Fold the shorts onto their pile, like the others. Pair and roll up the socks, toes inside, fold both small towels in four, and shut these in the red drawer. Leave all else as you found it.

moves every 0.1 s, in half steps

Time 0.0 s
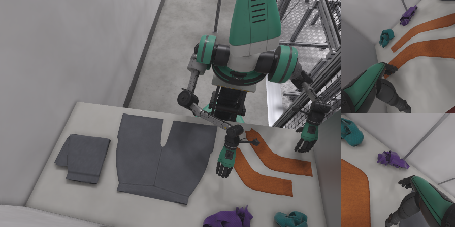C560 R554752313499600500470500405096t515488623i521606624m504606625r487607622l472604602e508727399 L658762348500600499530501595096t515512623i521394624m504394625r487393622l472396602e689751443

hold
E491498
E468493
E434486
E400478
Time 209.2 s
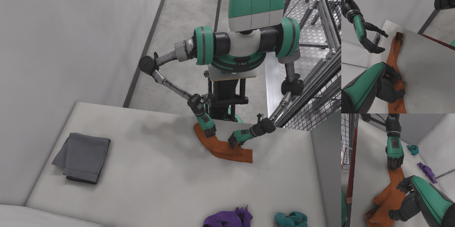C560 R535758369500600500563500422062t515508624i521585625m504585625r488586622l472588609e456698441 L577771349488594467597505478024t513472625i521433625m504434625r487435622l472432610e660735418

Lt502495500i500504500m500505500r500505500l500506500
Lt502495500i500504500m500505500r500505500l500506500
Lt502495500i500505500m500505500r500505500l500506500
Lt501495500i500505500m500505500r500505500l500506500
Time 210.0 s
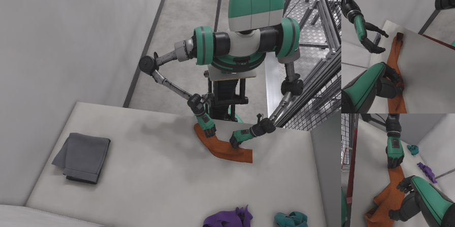C560 R535758369500600500563500422062t515508624i521585625m504585625r488586622l472588609e456698441 L576771349487594467597506478003t515462625i521441626m504446626r487447622l472447610e660735418

Lt500495500i500507500m500505500r500506500l501505499
Lt500493499i500508499m500506499r500505500
Lt500492499i500509498m500507499
Lt501494498i500506498m500503498
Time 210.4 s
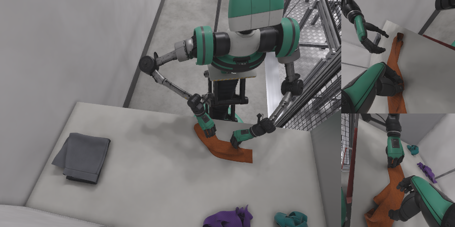C560 R535758369500600500563500422062t515508624i521585625m504585625r488586622l472588609e456698441 L576771349487594467597506478001t514462626i521445627m503448627r487453622l473451609e660735418

Lt502479492i499513495m501507496
L502506500t505465484i498520492m501511494
Lt506456476i497525488m502514493
Li497525488
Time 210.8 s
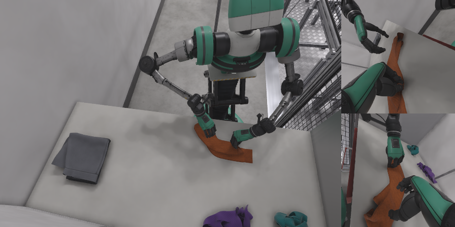C560 R535758369500600500563500422062t515508624i521585625m504585625r488586622l472588609e456698441 L576771349487594467597506478000t513460625i522448626m501448626r487453622l473451609e660735418

hold
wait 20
L502498498
L504496499
L505490497
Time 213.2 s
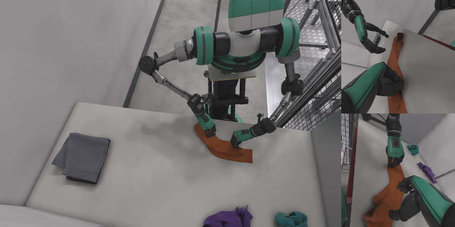C560 R535759369500600500563500422062t515508624i521585625m504585625r488586622l472588609e456698441 L577771349488594468597505478000t513459625i522448626m501448626r487453622l473451609e660734418

L507486495t506465483i497520491m504512494
L512486490500498498500t505472488i498516493m504509495
L516492488t504478492i498513495m503508496
L518498487i496512495
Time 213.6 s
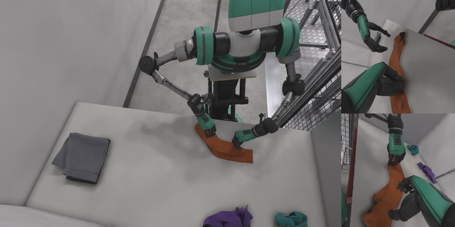C560 R535758369500600500563500422062t515508624i521585625m504585625r488586622l472588609e456698441 L579768347489594468598505479000t515460625i526449626m504447627r487453622l473451609e661733417

L518500487
L518500487
L518500487
L520502487
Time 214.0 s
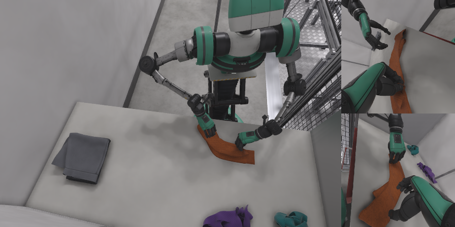C560 R535758368500600500563500422062t515508624i521585625m504585625r488586622l472588609e456698441 L583769344489594468598505479000t514459625i523447626m504447627r487453622l473451609e662733416

L520502487
L516500488
L514500490
L511502494
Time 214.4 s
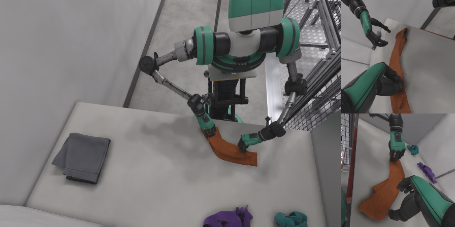C560 R535758368500600500563500422062t515508624i521585625m504585625r488586622l472588609e456698441 L586769342489594468598505479000t514459625i523447626m504447627r487453622l473451609e663732416

L509502495
hold
hold
hold
hold
